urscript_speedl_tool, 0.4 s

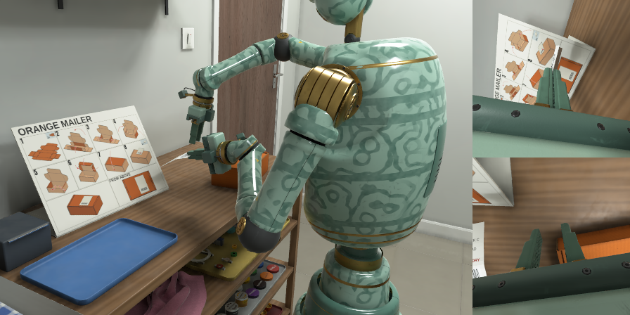R -128 377 1386, -19 98 7, 32 0 95, 30. L -119 377 1205, -78 24 57, 25 97 -7, 0. Base. Camera 535, 1 30 95, 100 -3 0

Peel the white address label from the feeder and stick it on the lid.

speedl(in_tool([0.000, 0.000, 0.000, 0.00, 0.00, 0.00]), a=5) # right
rq_move(186) # right
speedl(in_tool([0.201, 0.022, 0.008, -0.01, -0.05, -0.02]), a=5) # left
rq_move(247) # left
set_base([0.000, 0.000, 0.000])
